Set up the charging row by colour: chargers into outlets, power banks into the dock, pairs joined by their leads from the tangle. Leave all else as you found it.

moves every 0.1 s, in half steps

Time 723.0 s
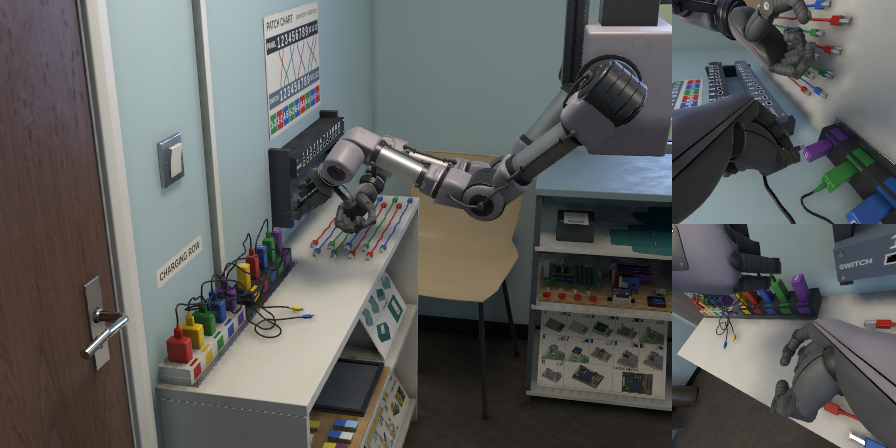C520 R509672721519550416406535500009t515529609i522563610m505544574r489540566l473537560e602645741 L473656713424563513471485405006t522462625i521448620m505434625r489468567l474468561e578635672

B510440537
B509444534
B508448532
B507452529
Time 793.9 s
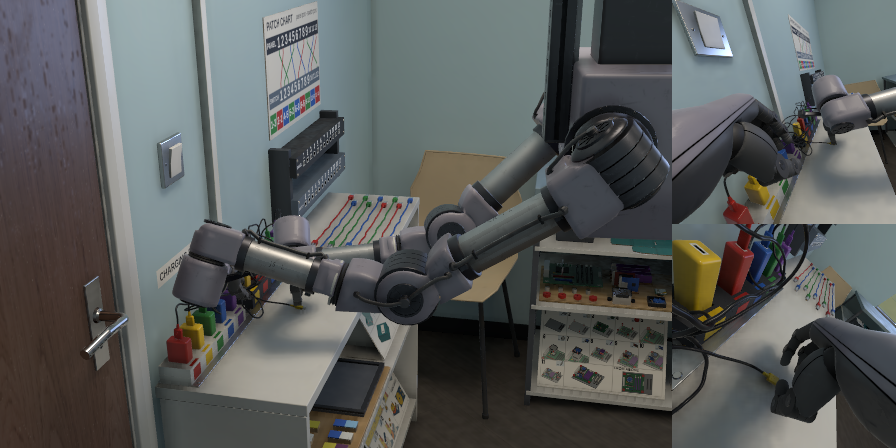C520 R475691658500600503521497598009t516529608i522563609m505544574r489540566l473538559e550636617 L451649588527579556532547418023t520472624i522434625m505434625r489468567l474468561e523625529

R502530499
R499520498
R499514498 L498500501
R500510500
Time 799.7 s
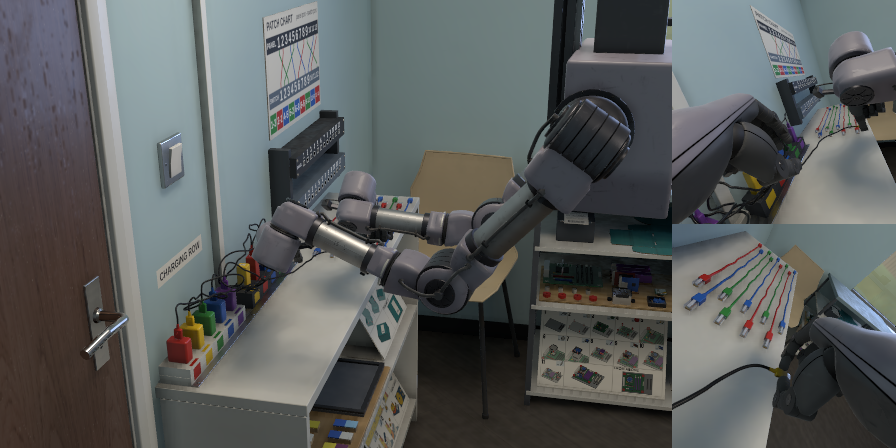C520 R515682707500600503541497591001t516534608i522555610m505545564r488542558l472540552e579643649 L473657650518576562527557422023t520472624i522434625m505434625r489468567l474468561e544642573

hold
hold
R495500496496498500500
R491500489493494500500 L499502498
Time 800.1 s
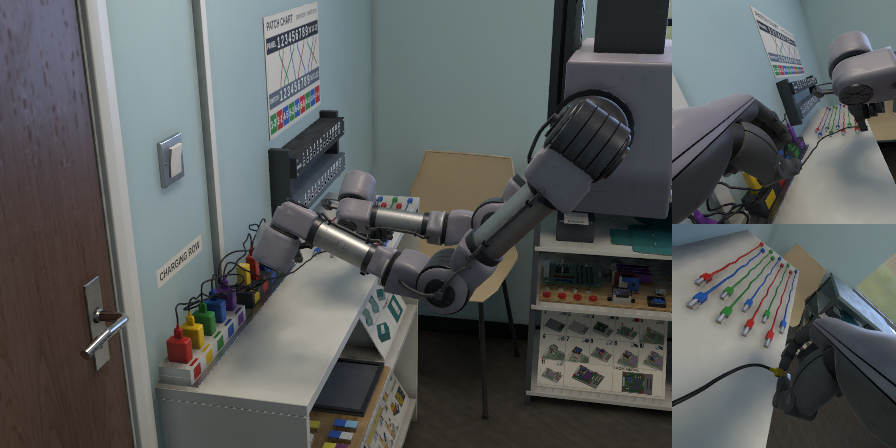C520 R515682707500600501540499592001t516534608i522555610m505545564r488542558l472540552e578643649 L473657650518576562527557422023t520472624i522434625m505434625r489468567l474468561e544642573

R486500485489490502500 L499502498
R481500481487488501500 L501502497
R477498474482484502500 L501500497
R471496469478480502500
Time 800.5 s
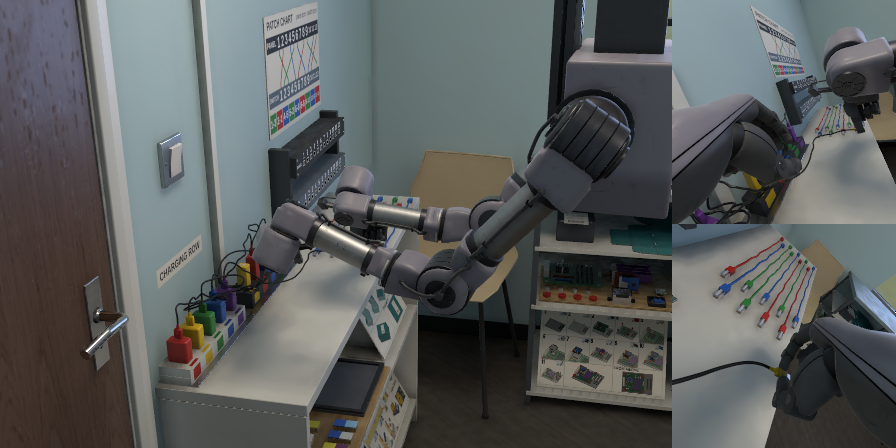C520 R510682701499600490531510595001t516534608i522555610m505545564r488542558l472540552e577642648 L473657650518576562527557422023t520472624i522434625m505434625r489468567l474468561e544642573

R467496462476476503500 L499500498
R463496460474474504500
R462496458475472506500
R460494459475472506500
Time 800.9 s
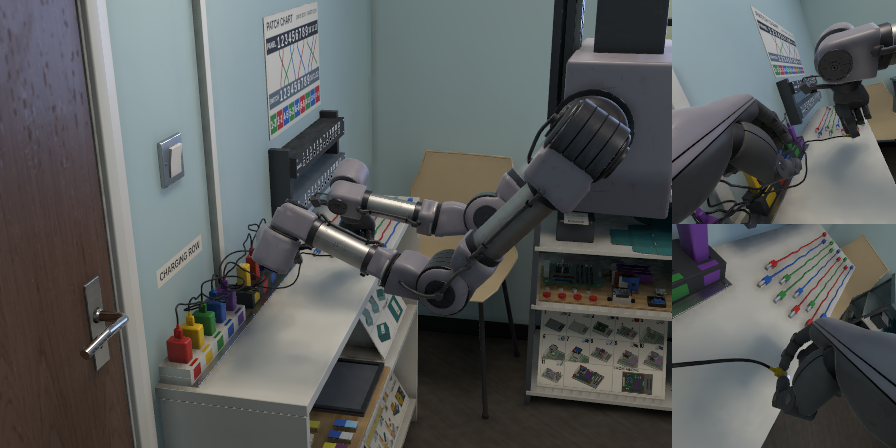C520 R503681692500596473511527596001t516534608i522555610m505545564r488542558l472540552e574639648 L473657650518576562527557422023t520472624i522434625m505434625r489468567l474468561e544642572

R459494457475472506500
R460494459477472505500
R461494456477472505500
R460494455477472505500
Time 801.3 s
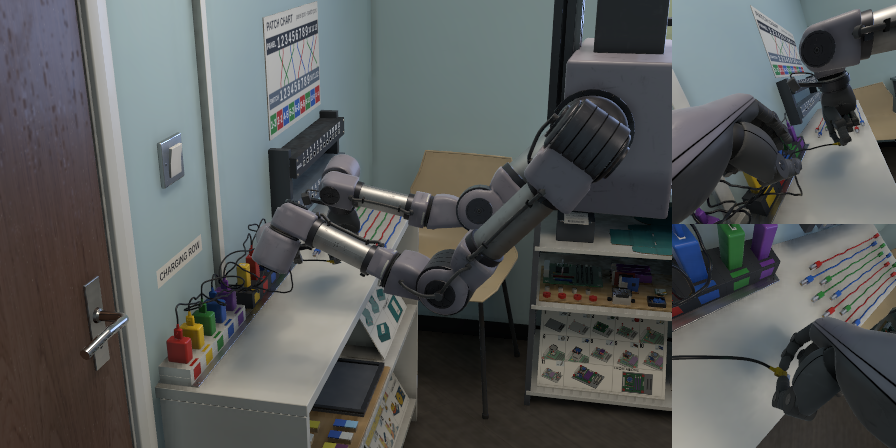C520 R495679682504590457491543590001t516534608i522555610m505545564r488542558l472540552e570635648 L473657650518576562527557422023t520472624i522434625m505434625r489468567l474468561e544642572

R459492453475472506500
R460490452475472506500
R463492452475474506500
R462492451475474506500
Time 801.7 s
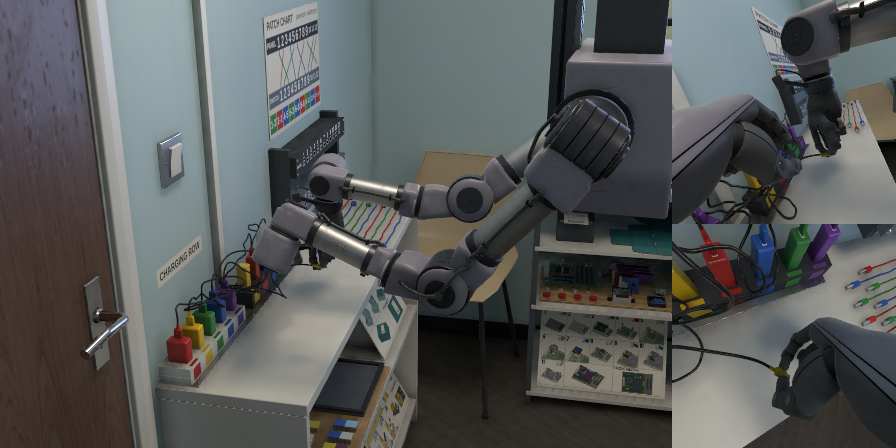C520 R487677671511582443472557577001t516534608i522555610m505545564r488542558l472540552e565630650 L473657650518576562527557422023t520472624i522434625m505434625r489468567l474468561e544642573

R465488451475474506500
R467486452475474506500
R472486456477478505500t500504498
R479488463482484504500
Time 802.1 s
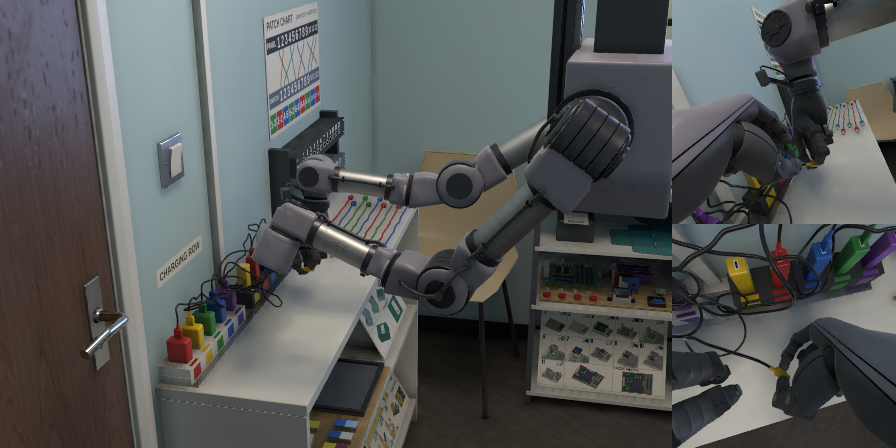C520 R480674661520572433458568560001t516534608i522555609m505545564r488542558l472540552e560623652 L473657650518576562527557422023t520472624i522434625m505434625r489468567l474468561e544642573

R490492480489492505500
hold
R500500500
hold
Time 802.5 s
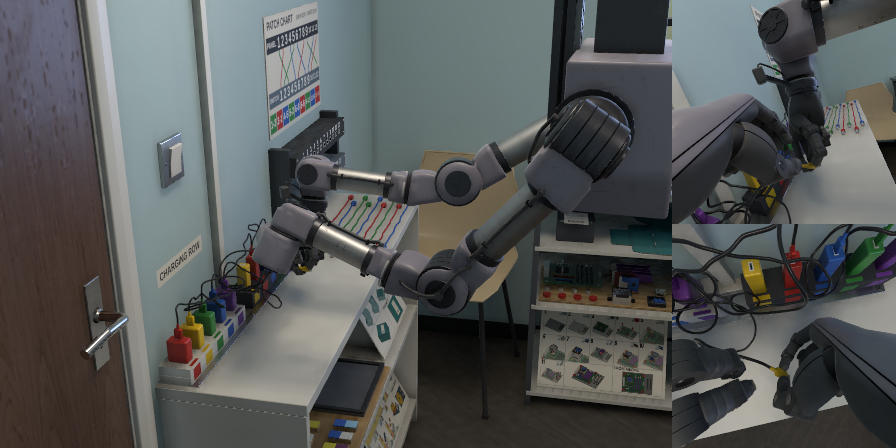C520 R480674659520570431456569557001t515534608i522555609m505545564r488542558l472540552e559621652 L473657650518576562527557422023t520472624i522434625m505434625r489468567l474468561e544642572

L500500500
hold
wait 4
L503508505498500501500
L505516511494502501500
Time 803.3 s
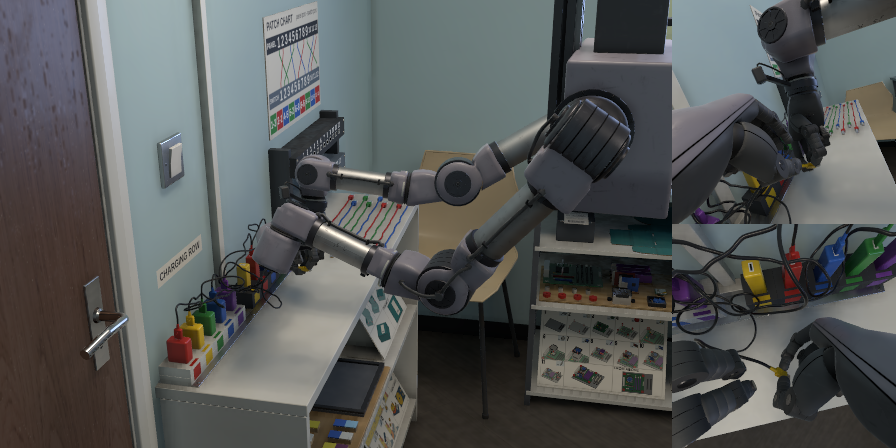C520 R479674659520570431456569557001t515534608i522555609m505545564r488542558l472540552e559621652 L473658650518576562527557422023t520472624i522434625m505434625r489468567l474468561e544642573

L505520516492502503500
L502520515492502503500
L502520515492502503500
L503518517492502503500
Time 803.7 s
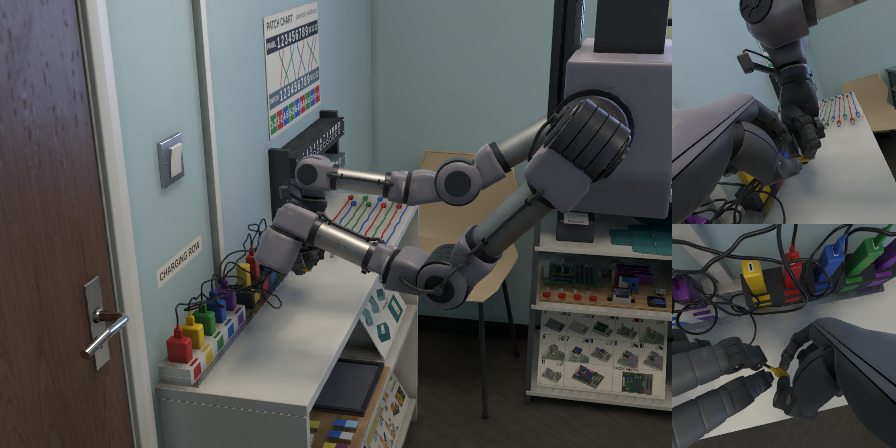C520 R480674660520570431456569557001t515534608i522555609m505545564r488542558l472540552e559621652 L474662652518580558525553419023t520472624i522434625m505434625r489468567l474468561e544641576

L503520517492502503500
L503520517493502500500
L504520514493502500500
L505518516492502503500
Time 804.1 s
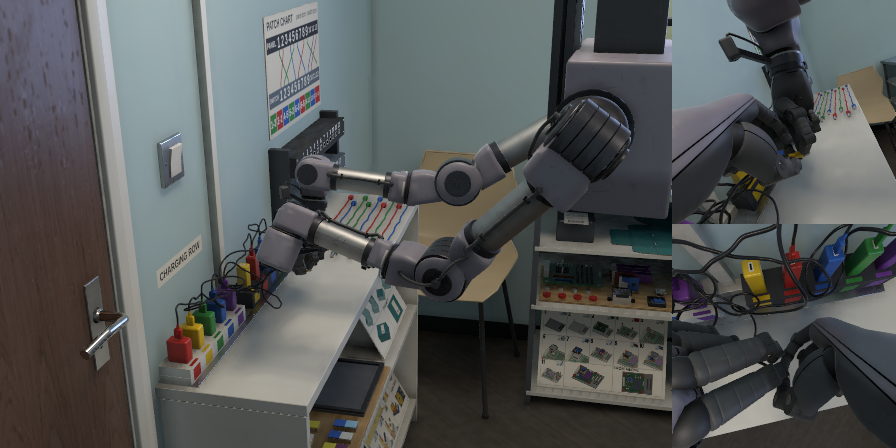C520 R480674659520570431456569557001t515534608i522555609m505545564r488542558l472540552e559621652 L475667656519583553523548416023t520472624i522434625m505434625r489468567l474468561e544639580

L502520515492502503500
L504518514494502501500
L503512508496502500500
hold
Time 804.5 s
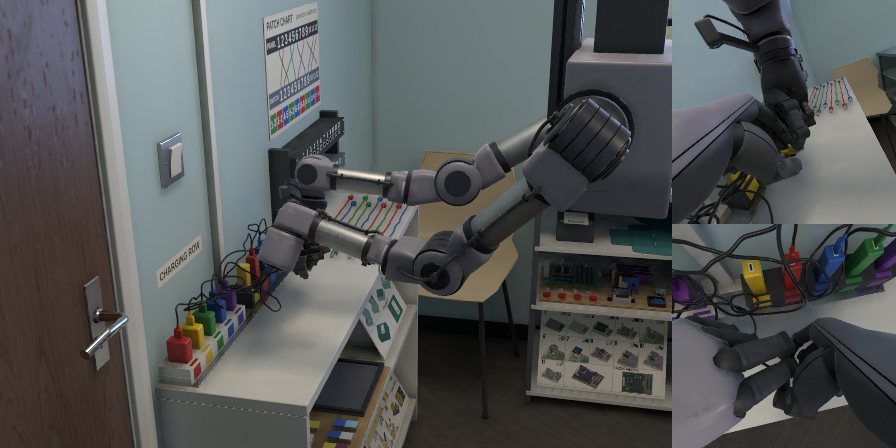C520 R480674660520570431456569557001t515534608i522555609m505545564r488542558l472540552e559621652 L476670659518586548521545413023t520472624i522434625m505434625r489468567l474468561e543637582

L500500500
hold
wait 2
Lt502486499i499515498
Li498523491
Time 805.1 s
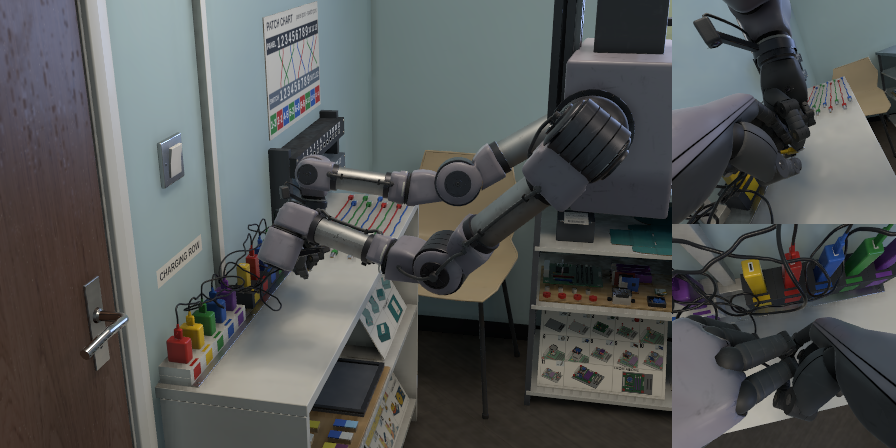C520 R480674659520570431456569557001t515534608i522555609m505545564r488542558l472540552e559621652 L476670659518586548521544413019t520469624i522437625m505434625r489468567l474468561e543637582

Li498522490
Lt501492499i499517491
Lt502486497i498521487
Lt503480494i499520487
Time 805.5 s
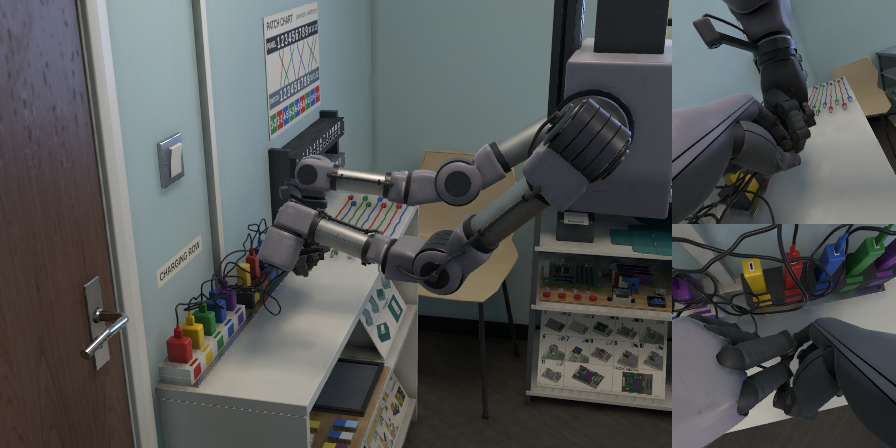C520 R480674659520570431456569557001t515534608i522555610m505545564r488542558l472540552e559621652 L476670659518586548521544413008t521465626i521450621m505434625r489468567l474468561e543637582

Lt504473490i499520486
Lt504468485
Lt504466483
hold
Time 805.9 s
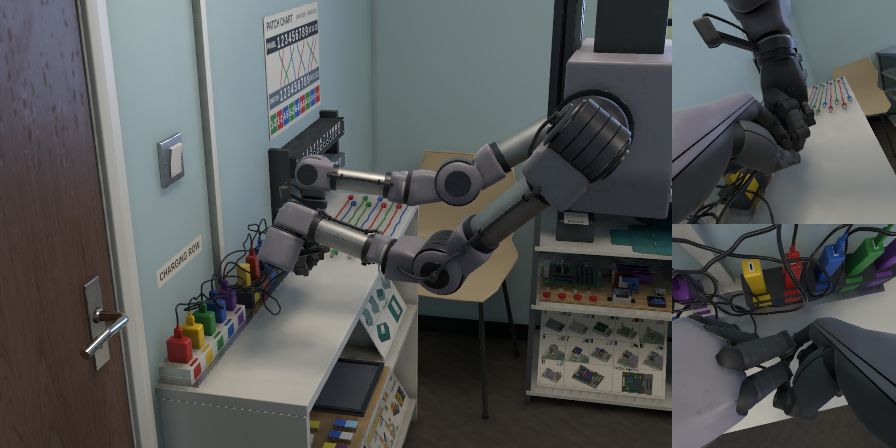C520 R480674659520570431456569557001t515534608i522555610m505545564r488542558l472540552e559621652 L476670659518586548521544413006t522462625i521448621m505434625r489468567l474468561e543637582

hold
hold
hold
L498500501
hold
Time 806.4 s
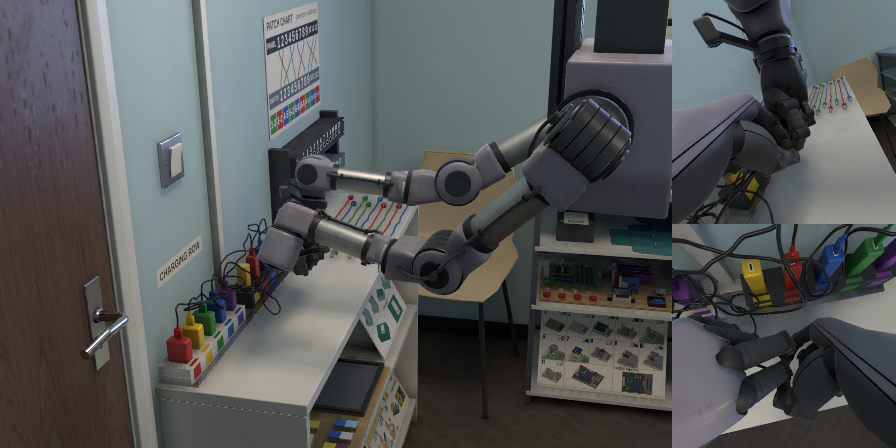C520 R480674660520570431456569557001t515534608i522555610m505545564r488542558l472540552e559621652 L476670659518586548521544413006t522462625i521448620m505434625r489468567l474468561e543637582

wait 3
Rt501503500
Rt500501500i500499499
Rt500499500i500501500
hold
Rt500499500i500501500
Rt500499500
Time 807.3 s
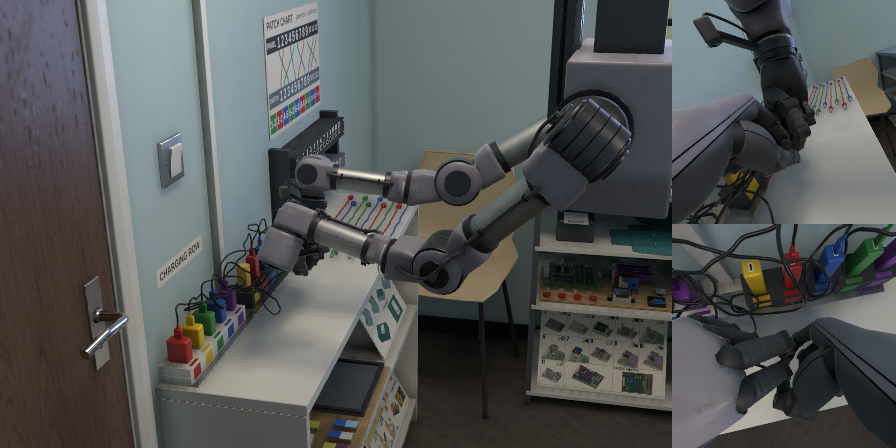C520 R480673660520570431456569557003t515533608i522557610m505545564r488542558l472540552e559621652 L476670659518586548521544413006t522462625i521448620m505434625r489468567l474468561e543637582

Rt500496500i500503500
Rt500494500i500507500m500499503r500499502l500499502
Rt500496500m500499505r500499505l500499504
Rm500500506r500499506l500499505
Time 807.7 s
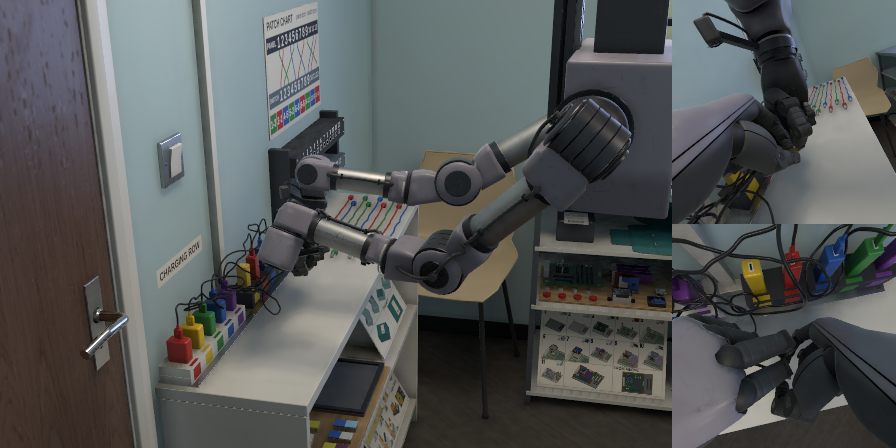C520 R480674659520570431456569557010t515528608i522563610m505544567r489541560l473539554e559621652 L476670659518586548521544413006t522462625i521448620m505434625r489468567l474468561e543637582

Rt500501501m500500506r500499505l500499504
Rr500500503l500499503
Ri500499499m500500503r500500502
R502500503
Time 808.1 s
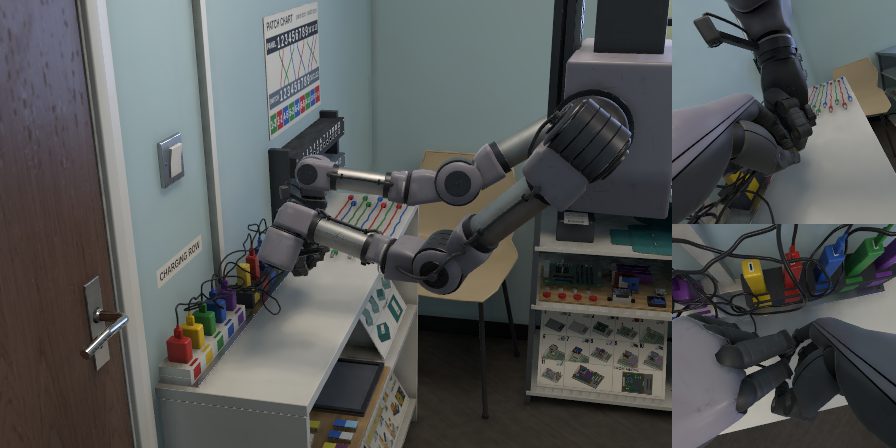C520 R480674659520570431456569557010t515529609i522564610m505544573r489540565l473538559e559621652 L476670659518586548521544413006t522462625i521448620m505434625r489468567l474468561e543637582

R505498508m500500501
R512494516
R515490524
R519482538
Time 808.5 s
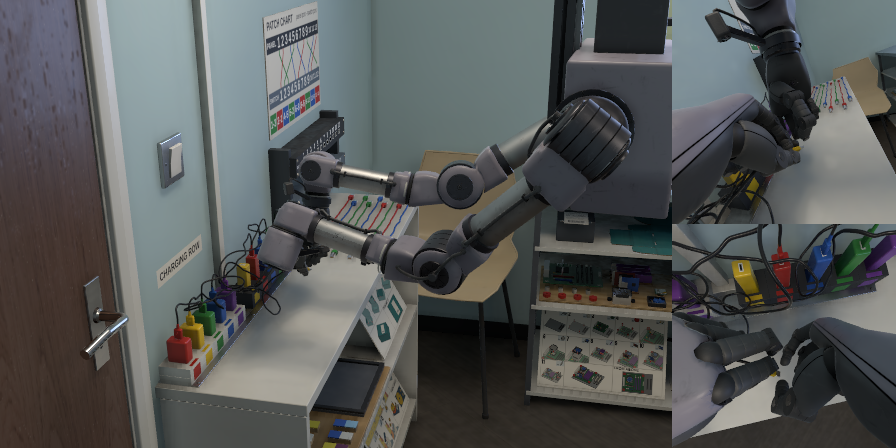C520 R482672663520570431456569557009t515529609i522563609m505544574r489540566l473538559e560623653 L476670659518586548521544413006t522462625i521448620m505434625r489468567l474468561e543637582

R519476545
R513482532
R506494510
R502500499 L499500498
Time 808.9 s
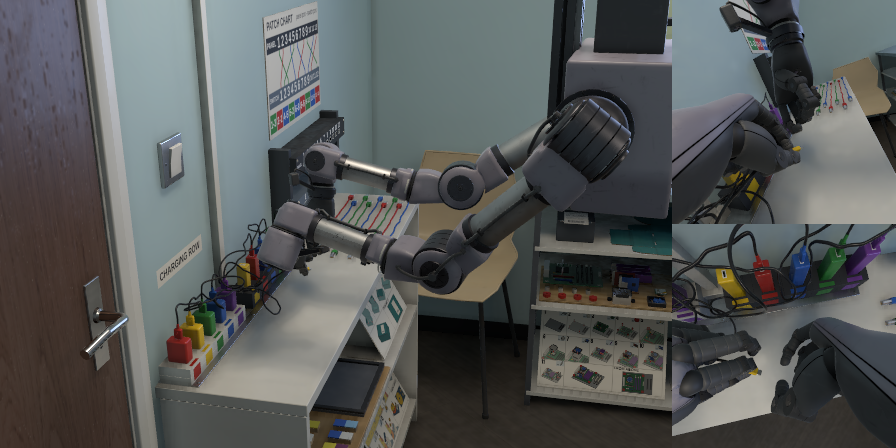C520 R484669669520570431456569557009t515529609i522563609m505544574r489540566l473538559e562625656 L476670659518586548521544413006t522462625i521448620m505434625r489468567l474468561e543637582

hold
hold
hold
hold
R497498499
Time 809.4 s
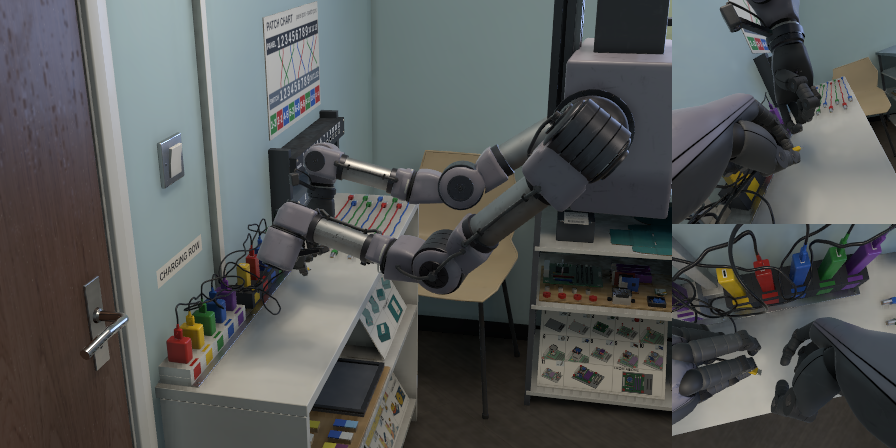C520 R484669669520570431456569557009t515529609i522563609m505544574r489540566l473538559e562625656 L476670659518586548521544413006t522462625i521448620m505434625r489468567l474468561e543637582

hold
hold
hold
hold
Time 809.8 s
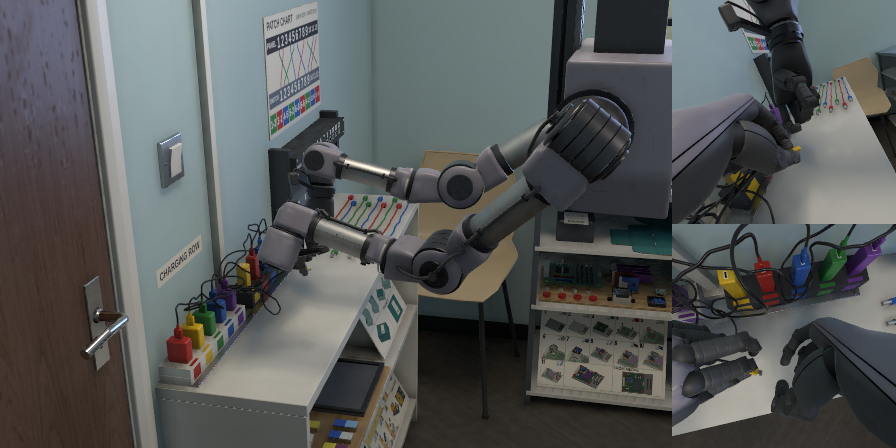C520 R484669669520570431456569557009t515529609i522563609m505544574r489540566l473538559e561624656 L476670659518586548521544413006t522462625i521448620m505434625r489468567l474468561e543637582

R503504498499496506500 L497496492496504509500
R504508495497494511500 L494494483493508519500
R507510493496494517500 L493492474490512525500
R511510491497494521500 L490490469488516529500
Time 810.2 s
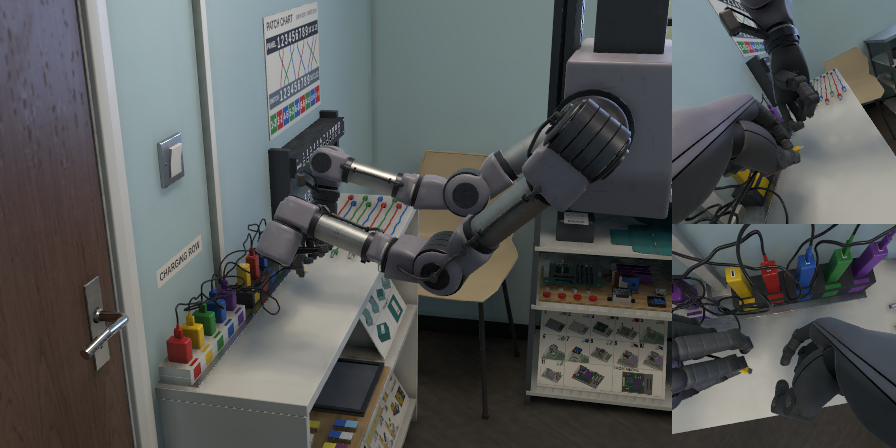C520 R485670667516570431447566554009t515529609i522563609m505544574r489540566l473538559e564629655 L474669654509590542509542410006t522462625i521448620m505434625r489468567l474468561e543638582

R512510490495492522500 L488490465485518533500
R514510489496490524500 L487490464485516533500
R516508492496492524500 L487488464485516533500
R518508491496492524500 L485488462485518533500
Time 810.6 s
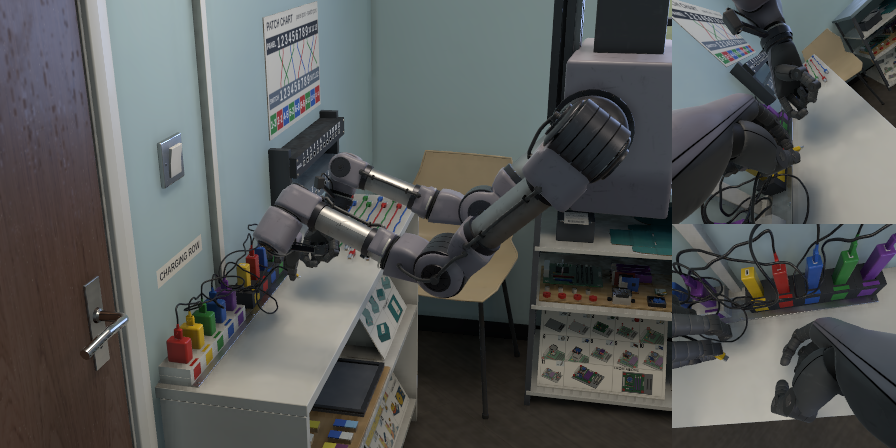C520 R488672665508570429434557549009t515529609i522563609m505544574r489540566l473538559e572637653 L470667646491594533489531406006t522462625i521448620m505434625r489468567l474468561e544638581

R518506491496492524500 L485488462484518531500
R518506491497492525500 L484488460485516533500
R521506492499492524500 L486488459485516533500
R521506492499490524500 L489490460484516531500
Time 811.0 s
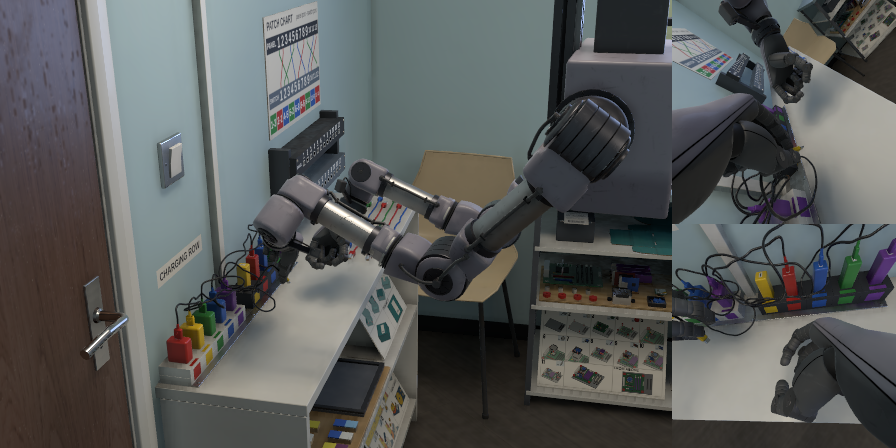C520 R492673663500570429421544543009t515529609i522563609m505544574r489540566l473538559e581645650 L467664637472593525471516406006t522462625i521448620m505434625r489468567l474468561e544639580

R518506491497490525500 L486488459482516532500
R518506491496492524500 L484488460482516532500
R520506490496492524500 L486488459485518533500
R520504490497492525500 L488488458485518533500
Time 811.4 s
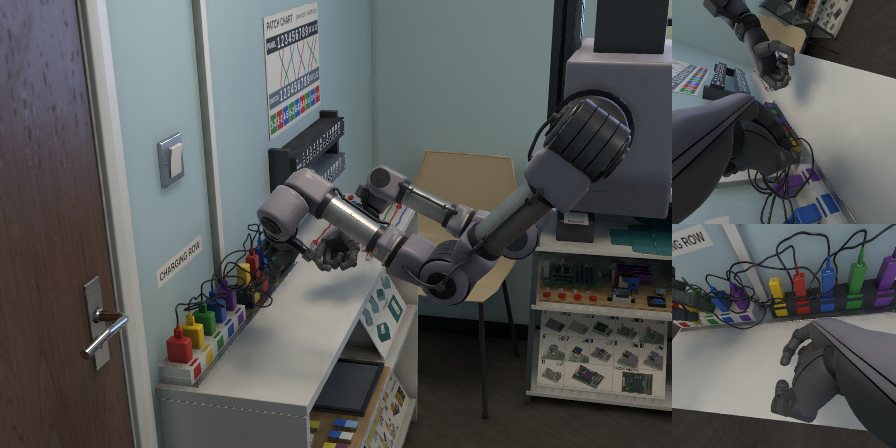C520 R495674662493568427413532538009t515529609i522563609m505544574r489540566l473538559e590651650 L463662630455587519459499409006t522462625i521448620m505434625r489468567l474468561e546641579

R518502491498494523500 L489490460483516530500
R516502492498494520500 L489488464483516530500
R513500494499494517500 L491488470486514523500
R511500495500496514500 L494490475488510519500
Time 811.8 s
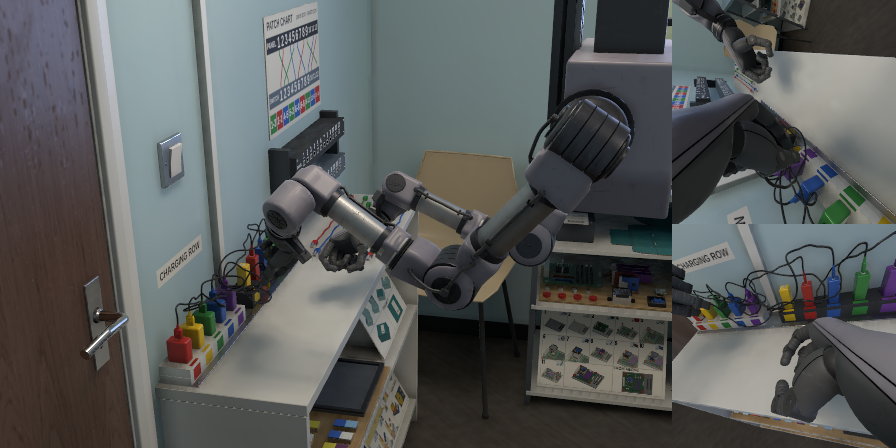C520 R498675660487566426408518533009t515529609i522563609m505544574r489540566l473538559e598654649 L461659622440578516451480415006t522462625i521448620m505434625r489468567l474468561e547642578

R508498497 L496494486
R503500498499500503500
hold
R498500501
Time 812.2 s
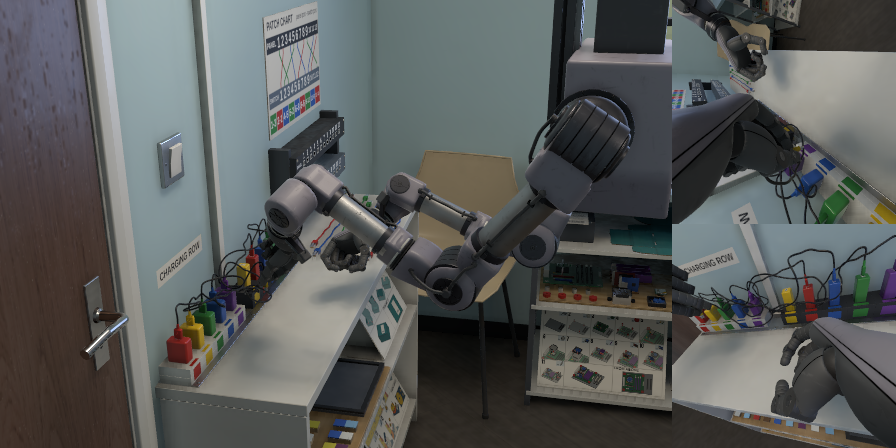C520 R499675659484565426407515533009t515529609i522563609m505544574r489540566l473538559e600655649 L460658620437576515450476417006t522462625i521448620m505434625r489468567l474468561e548643578

hold
B501495503
B502487507
L501500502 B503477513
B504467518
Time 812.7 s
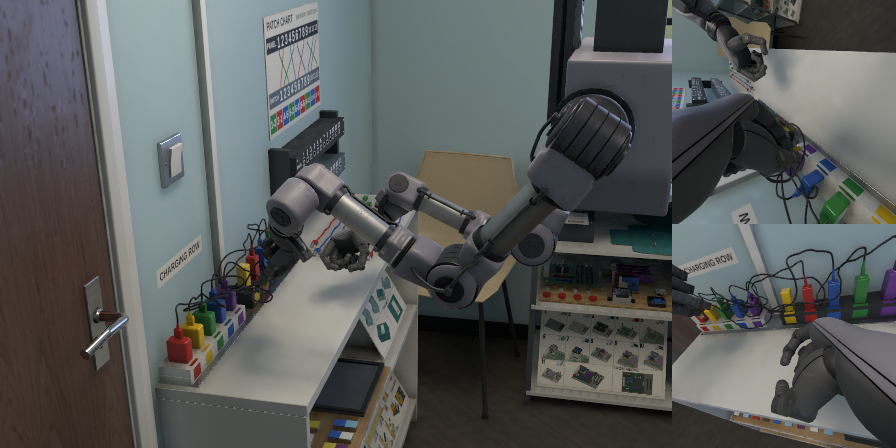C520 R499675662486565426406515531009t515529609i522563609m505544574r489540566l473538559e600655653 L461658621436576514452476416006t522462625i521448620m505434625r489468567l474468561e549643581

L501500502 B505458523
B507451527
B508445530
B509438534
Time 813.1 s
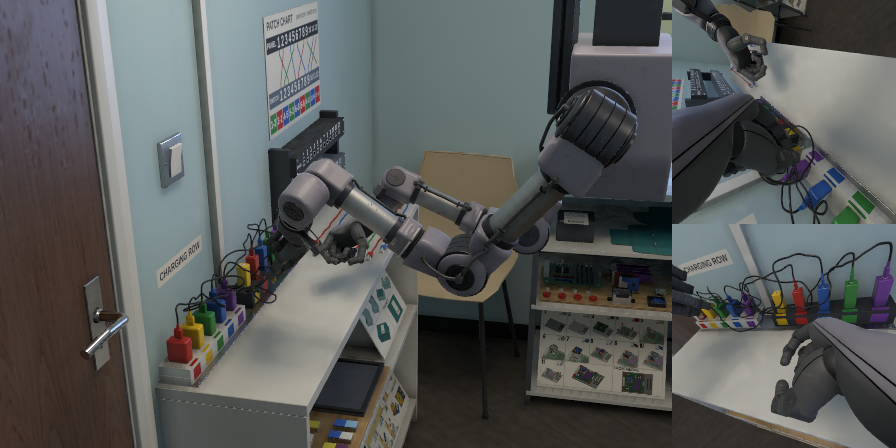C520 R498675672491565425404515524009t515529609i522563609m505544574r489540566l473538559e600655671 L464658629436576509459476412006t522462625i521448620m505434625r489468567l474468561e555643595

B510434536
B510431538
B511429539
B511429540
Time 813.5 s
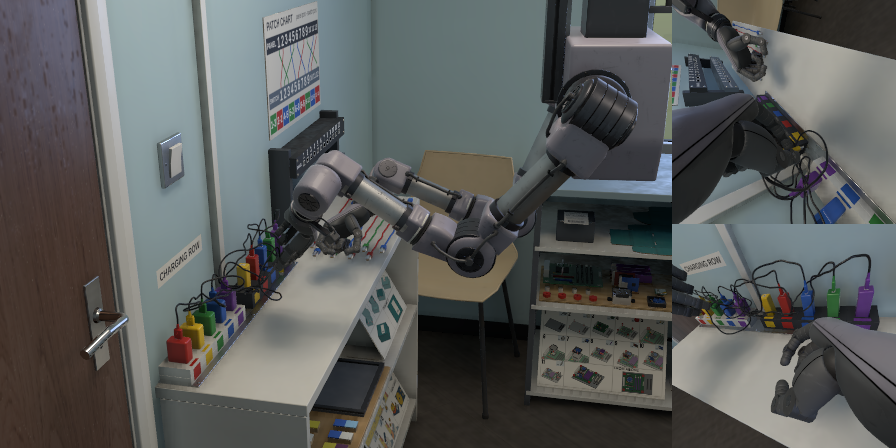C520 R497675686500565424402515513009t515529609i522563609m505544574r489540566l473538559e598655697 L467658640435576502468476408006t522462625i521448620m505434625r489468567l474468561e562643616

B510431538
B510434537
B509437535
B508442532
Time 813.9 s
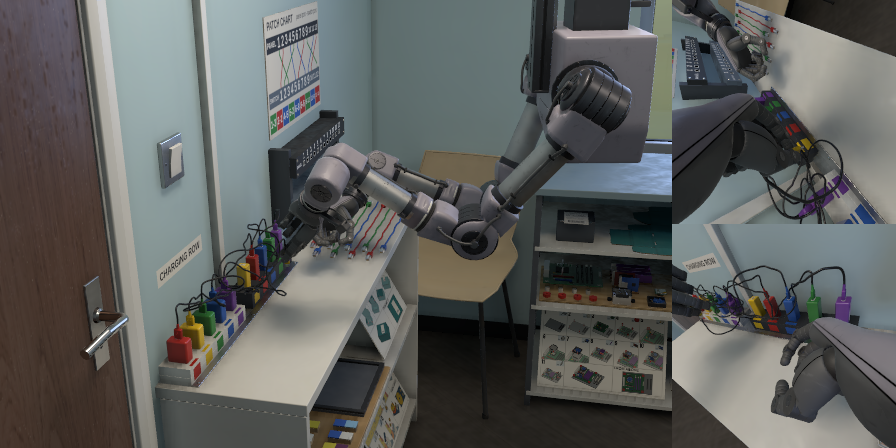C520 R493675701508565425401515502009t515529609i522563609m505544574r489540566l473538559e592655722 L469658651435576495479476405006t522462625i521448620m505434625r489468567l474468561e565643638

B507449528
B507456524
B505464520
B503474514
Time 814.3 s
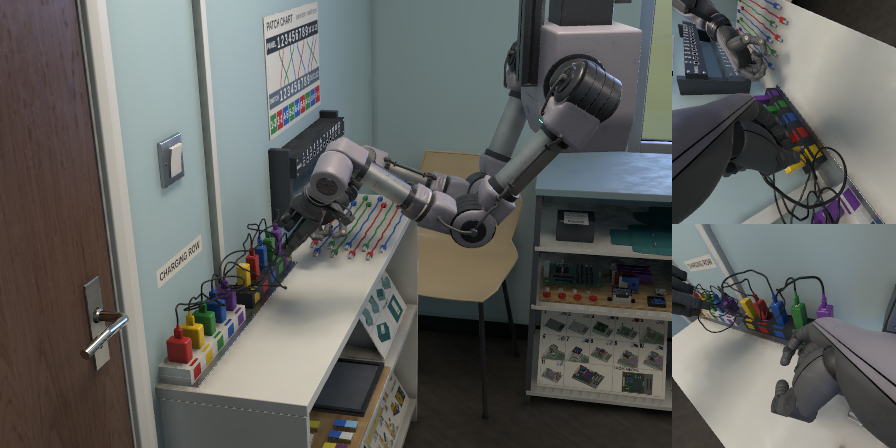C520 R490674711514566426401515495009t515529609i522563609m505544574r489540566l473538559e587655738 L469658659436576490486476404006t522462625i521448620m505434625r489468567l474468561e567643653

B502483509
B501492504
hold
hold
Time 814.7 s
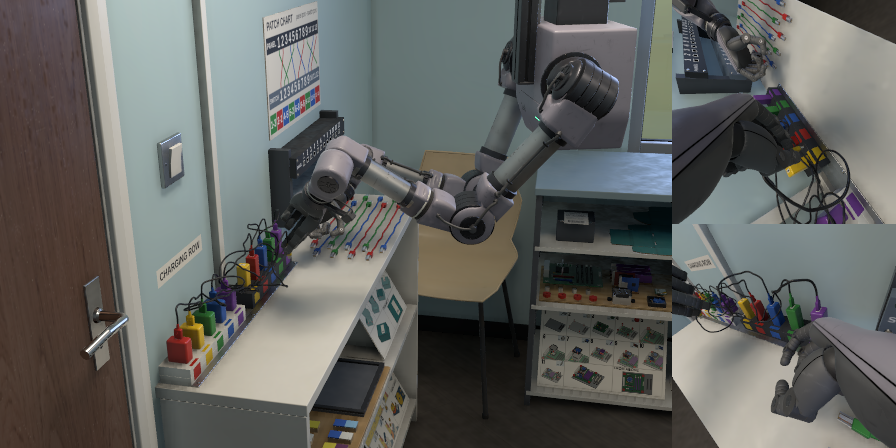C520 R489674713515565426401515493009t515529609i522563609m505544574r489540566l473538559e586655742 L469658661436576489487476404006t522462625i521448620m505434625r489468567l474468561e567643656

hold
hold
hold
hold
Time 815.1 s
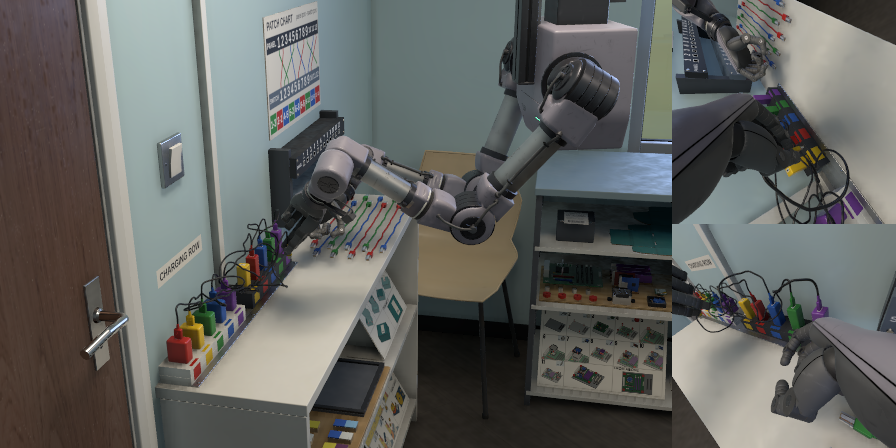C520 R489674712515565426401515493009t515529609i522563609m505544574r489540566l473538559e586655742 L469658660436576489487476404006t522462625i521448620m505434625r489468567l474468561e567643656

hold
R497500492 L486502492
R496502486500498500500 L467502485
R494502480 L451502479500498500500
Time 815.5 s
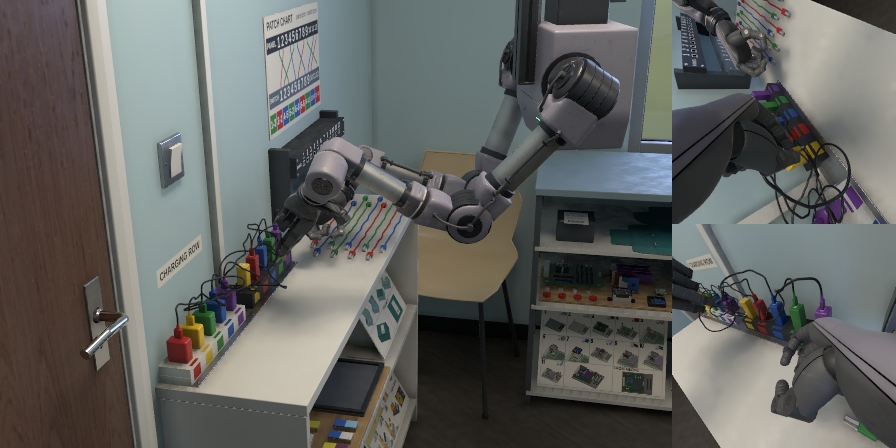C520 R489675710515565426401515493009t515529609i522563609m505544574r489540566l473538559e586655741 L465659658436576489487476404006t522462625i521448620m505434625r489468567l474468561e564641654

R494502480500498500500 L442504480
R496502482 L443510491500498500500
R495502484500498500500 L447514505
L458514517
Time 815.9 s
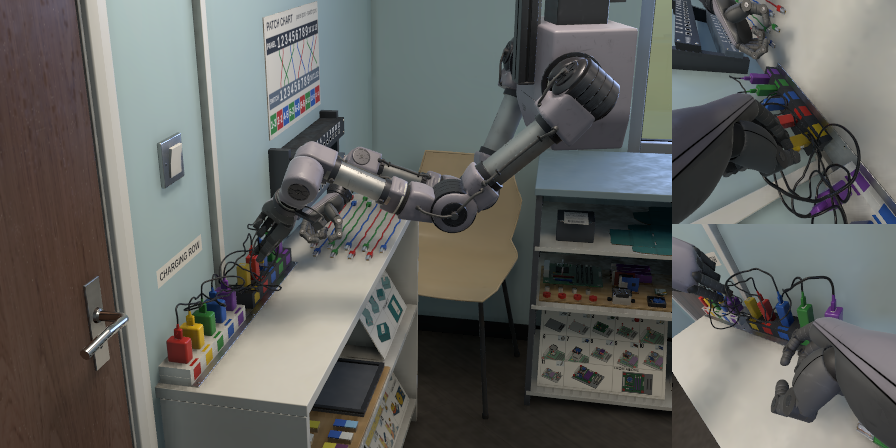C520 R488675707516565426401515492009t515529609i522563609m505544574r489540566l473538559e585654738 L454661657436576488489476404006t522462625i521448620m505434625r489468567l474468561e556634651

L470510519
R502500499 L482506513
L494502506
hold
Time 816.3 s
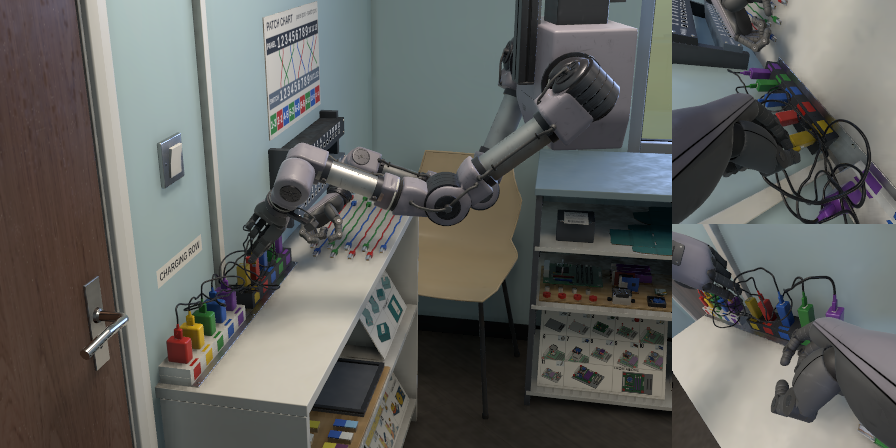C520 R488675706516565426401515491009t515529609i522563609m505544574r489540566l473538559e584654738 L450662659436576488489476404006t522462625i521448620m505434625r489468567l474468561e553631652

hold
L494502509498498501500
L488502515
L486502518500498500500
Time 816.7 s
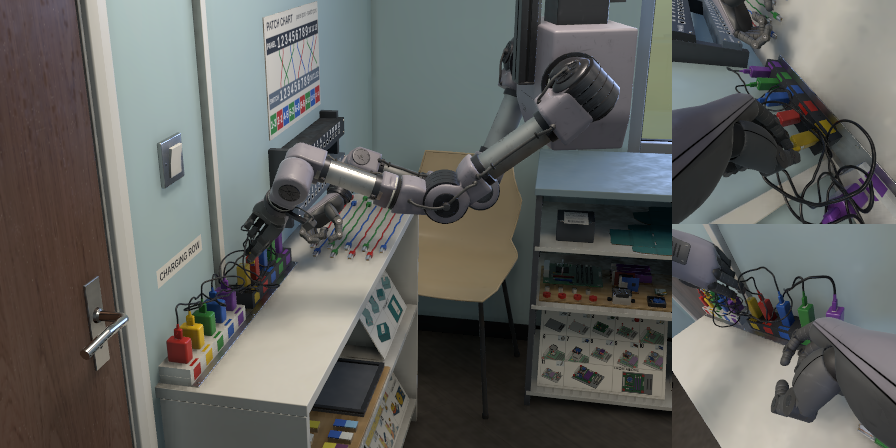C520 R488675707516565426401515491009t515529609i522563609m505544574r489540566l473538559e584654738 L449662662436576487490475404006t522462625i521448620m505434625r489468567l474468561e552630653

L485502517500498500500
L485502517500496500500
L486502518
L487502517
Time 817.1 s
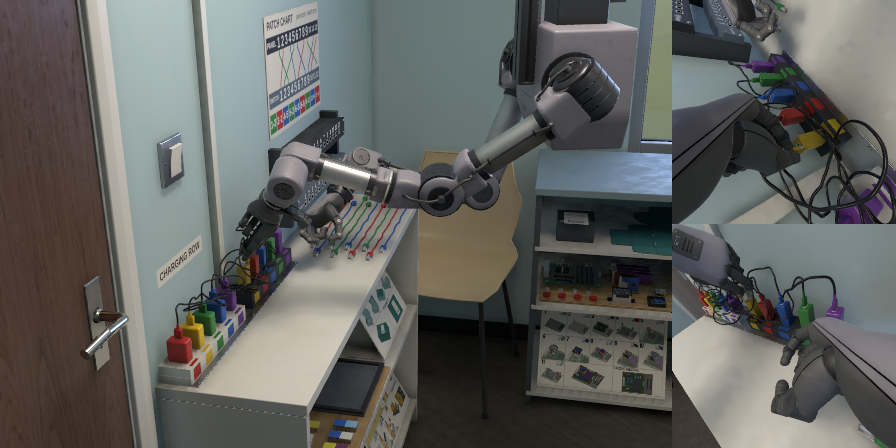C520 R488675706516565426401515491009t515529609i522563609m505544574r489540566l473538559e584654738 L445663665436576486491475404006t522462625i521448620m505434625r489468567l474468561e550627655

L488502515
L489500512
L489500512
hold
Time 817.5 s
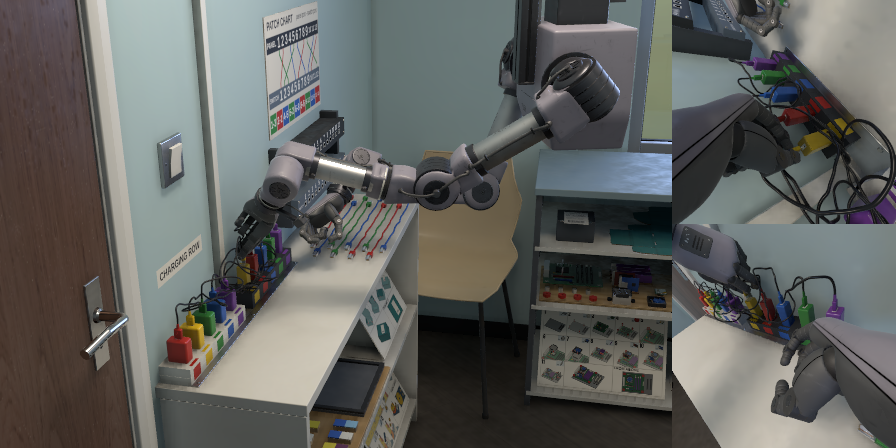C520 R488675706516565426401515491009t515529609i522563609m505544574r489540566l473538559e584654738 L443663668436576486491475404006t522462625i521448620m505435625r489468567l474468561e548624657

L498500504
hold
hold
R498500501 L498502501
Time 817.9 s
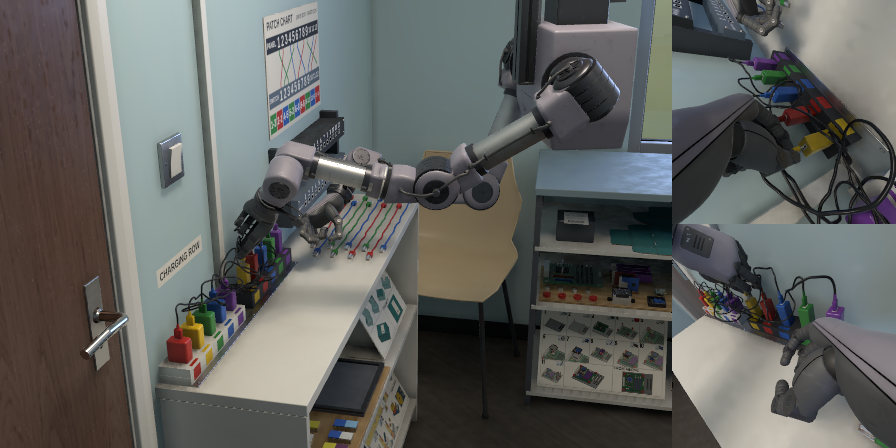C520 R488675706516565426401515491009t515529609i522563609m505544574r489540566l473538559e584654738 L443663668436576486491475404006t522462625i521448620m505435625r489468567l474468561e548623657

L498506501
hold
L500506500
hold
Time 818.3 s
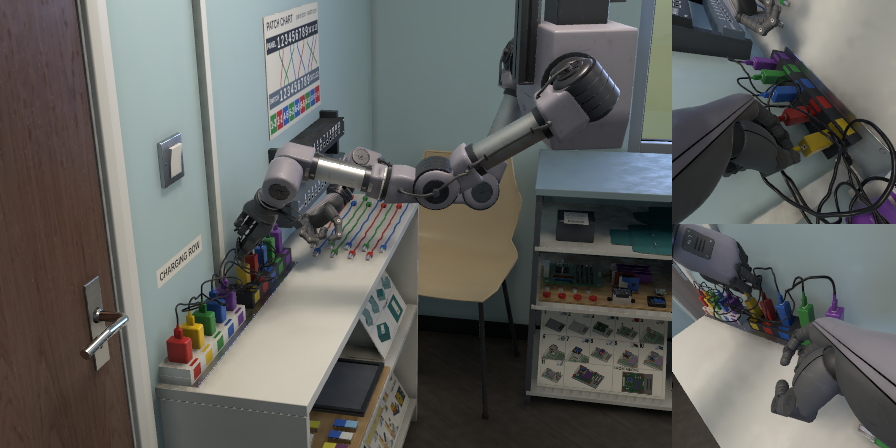C520 R488675706516565426401515491009t515529609i522563609m505544574r489540566l473538559e584654738 L443664668436576487491476403006t522462625i521448620m505435625r489468567l474468561e548623657

L502508499
L502508499
L502510499
L502510499
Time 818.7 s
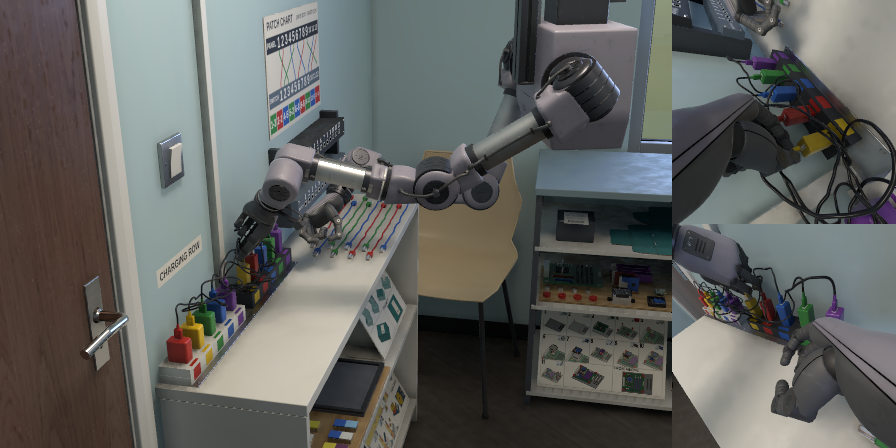C520 R488675706516565426401515491009t515529609i522563609m505544574r489540566l473538559e584654738 L443664668436576487491476403006t522462625i521448620m505435625r489468567l474468561e548624657

L502512499
hold
hold
Lt500493498m500507500
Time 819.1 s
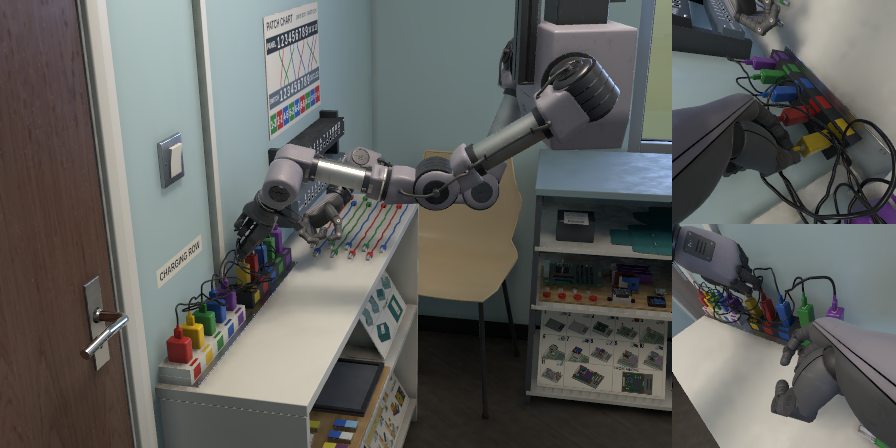C520 R488675706516565426401515491009t515529609i522563609m505544574r489540566l473538559e584654738 L443664668436576487491476403006t522462625i521448620m505435625r489468567l474468561e548624656

Lt500490496m500520491
Lt501484494m500520491
Lt503475490
Lt504467486i499517488
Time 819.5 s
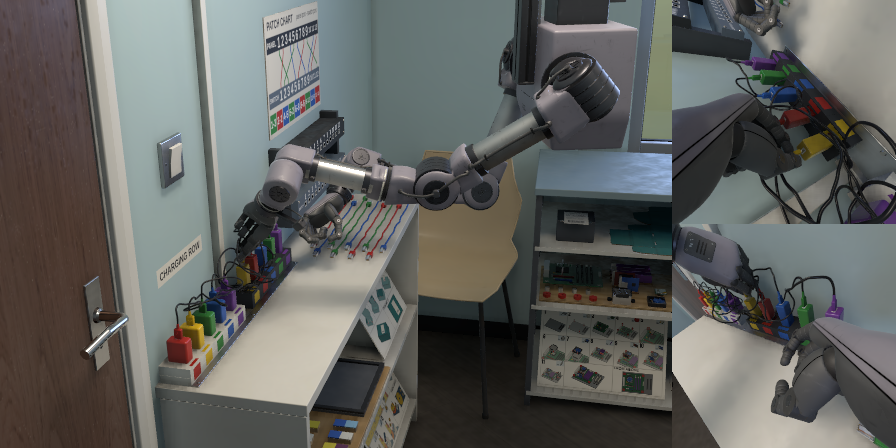C520 R488675707516565426401515491009t515529609i522563609m505544574r489540566l473538559e584654738 L443665668436576487491476403000t521467626i521453618m505455617r489468567l474468561e548624657

Lt505460481
Lt506455476
hold
hold
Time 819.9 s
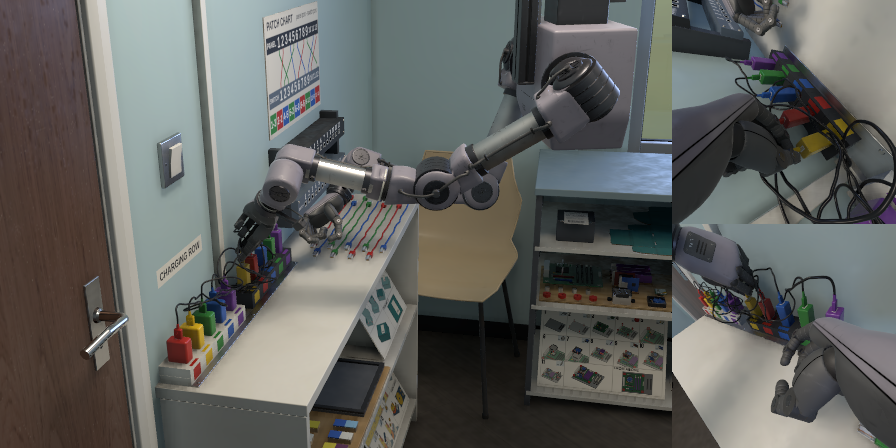C520 R488675707516565426401515491009t515529609i522563609m505544574r489540566l473538559e584654738 L443665668436576487491476403000t522462625i521449620m505454617r489468567l474468561e548624657

hold
L502510499
hold
L503512498
L503514498
